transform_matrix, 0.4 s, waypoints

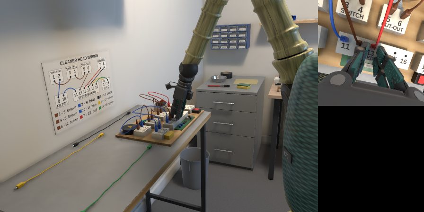R 527 -501 66, 27 -12 -95, -39 -92 1, 21. Camera 500 701 499, 9 -95 -31, -100 -7 -6
matrix: 0.878 -0.395 0.270 0.527 -0.375 -0.919 -0.122 -0.501 0.297 0.006 -0.955 0.066; gripper: 0.021

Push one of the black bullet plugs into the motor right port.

matrix: 0.878 -0.395 0.270 0.524 -0.375 -0.919 -0.123 -0.499 0.297 0.006 -0.955 0.077
